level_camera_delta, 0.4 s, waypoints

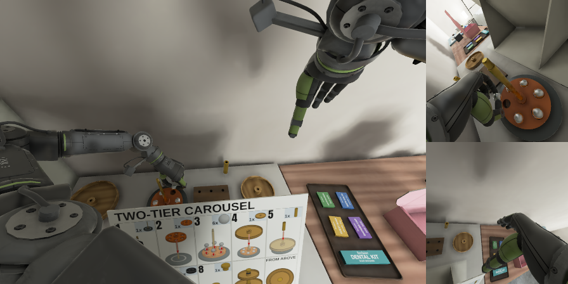R 175 199 282, 0 100 0, 48 0 88, 96, tips 15 -12 123, 21 106 124, 4 106 125, -13 107 122, -28 104 102. L -148 583 339, -2 100 -10, -97 1 23, 7, tips 17 -31 107, 18 -62 108, 6 -44 63, -10 -41 57, -21 -41 51. Base. Camera 642, 0 70 71, 100 0 0

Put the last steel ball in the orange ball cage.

R501501501 L487532499502507501493t500494496i501509496m500500500r500499499l500499500 B500500500
